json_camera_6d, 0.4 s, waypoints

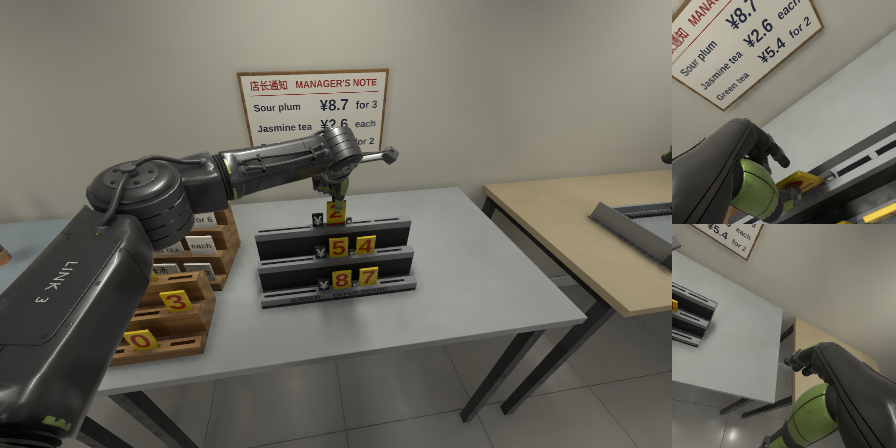R 390 -46 275, 0 80 61, 15 -60 79, 96, tips 15 -12 123, 21 106 124, 4 106 125, -13 107 122, -28 104 102. L 0 -53 684, -1 74 67, 18 66 -73, 14, tips 15 -26 124, 15 -65 125, 7 -44 67, -10 -42 59, -22 -40 55. Base. Head 9 37. Camera 604, 0 -79 -61
{"right": {"position": [0.390, -0.046, 0.275], "rotation": [-0.989, -0.092, 0.119, 0.151, -0.599, 0.786], "gripper": 0.096, "thumb": [0.015, -0.012, 0.123], "index": [0.021, 0.106, 0.124], "middle": [0.004, 0.106, 0.125], "ring": [-0.013, 0.107, 0.122], "little": [-0.028, 0.104, 0.102]}, "left": {"position": [0.000, -0.053, 0.684], "rotation": [0.983, -0.113, 0.145, 0.184, 0.664, -0.725], "gripper": 0.014, "thumb": [0.015, -0.026, 0.124], "index": [0.015, -0.065, 0.125], "middle": [0.007, -0.044, 0.067], "ring": [-0.010, -0.042, 0.059], "little": [-0.022, -0.040, 0.055]}, "base": [0.000, 0.000, 0.000], "head": [0.150, 0.651]}

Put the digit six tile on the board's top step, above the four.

{"right": {"position": [0.391, -0.046, 0.274], "rotation": [-0.989, -0.091, 0.120, 0.151, -0.600, 0.786], "gripper": 0.096, "thumb": [0.015, -0.012, 0.123], "index": [0.021, 0.106, 0.124], "middle": [0.004, 0.106, 0.125], "ring": [-0.013, 0.107, 0.122], "little": [-0.028, 0.104, 0.102]}, "left": {"position": [-0.038, -0.074, 0.650], "rotation": [0.983, -0.131, 0.131, 0.185, 0.661, -0.727], "gripper": 0.016, "thumb": [0.014, -0.026, 0.124], "index": [0.015, -0.068, 0.126], "middle": [0.007, -0.045, 0.071], "ring": [-0.010, -0.040, 0.065], "little": [-0.022, -0.040, 0.059]}, "base": [0.000, 0.000, 0.000], "head": [0.149, 0.651]}
